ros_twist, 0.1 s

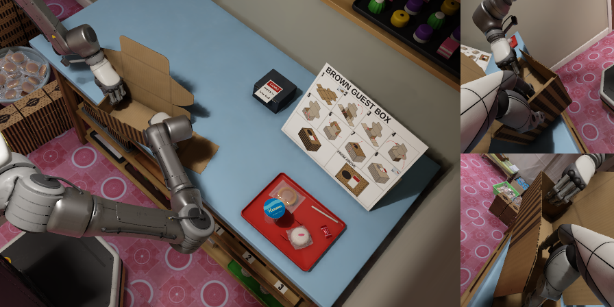R 575 -86 820, 17 0 -99, 10 100 2, 72, tips 9 -10 133, 17 110 135, 6 47 80, -11 43 71. L 536 140 861, 0 0 -100, -2 100 0, 1, tips 18 -47 133, 25 -66 133, 7 -62 136, -11 -60 130. Base. Camera 14 -765 2213, 42 29 -86, 67 -73 8

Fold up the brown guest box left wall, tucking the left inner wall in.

right_twist: {linear: {x: 0.000, y: 0.000, z: 0.000}, angular: {x: 0.00, y: 0.00, z: 0.00}}
right_gripper: {position: 0.072}
right_thumb: {thumb_x: 0.000, thumb_y: 0.000, thumb_z: 0.000}
right_index: {index_x: 0.000, index_y: 0.000, index_z: 0.000}
right_middle: {middle_x: 0.000, middle_y: 0.000, middle_z: 0.000}
right_ring: {ring_x: 0.000, ring_y: 0.000, ring_z: 0.000}
left_twist: {linear: {x: 0.000, y: 0.000, z: 0.000}, angular: {x: 0.00, y: 0.00, z: 0.00}}
left_gripper: {position: 0.000}
left_thumb: {thumb_x: 0.000, thumb_y: 0.000, thumb_z: 0.010}
left_index: {index_x: 0.000, index_y: 0.000, index_z: 0.000}
left_middle: {middle_x: 0.000, middle_y: 0.000, middle_z: 0.000}
left_ring: {ring_x: 0.000, ring_y: 0.000, ring_z: 0.000}
cmd_vel: {linear: {x: 0.000, y: 0.000}, angular: {z: 0.00}}
